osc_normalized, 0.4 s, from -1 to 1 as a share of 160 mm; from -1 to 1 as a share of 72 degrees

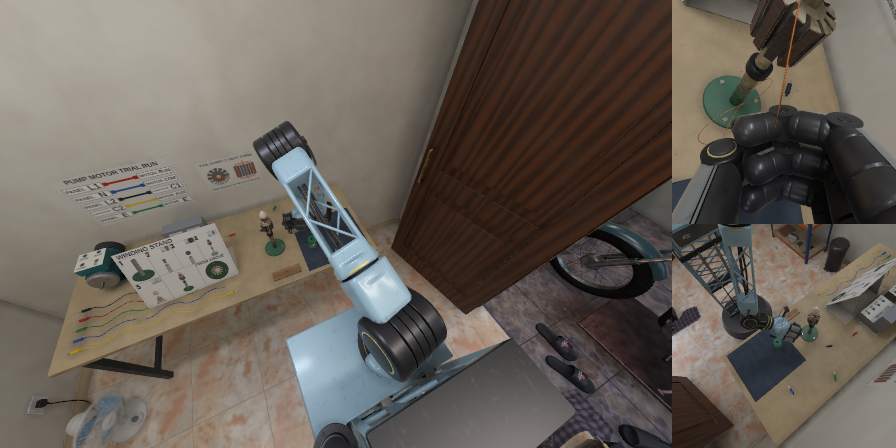R 793 101 162, 53 57 -63, 84 -23 50, 0, tips 0 7 160, 30 -25 124, 0 -18 120, -30 -25 119. Base. Camera 8 172 1092, 57 -26 -78, -42 -91 0

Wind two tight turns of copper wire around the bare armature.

[-0.263, 0.096, -0.087, 0.122, 0.102, -0.270, 1.00, 0.000, 0.000, 0.000, 0.000, 0.000, 0.000, 0.000, 0.000, 0.000, 0.000, 0.000, 0.000, 0.000, 0.000, 0.000]
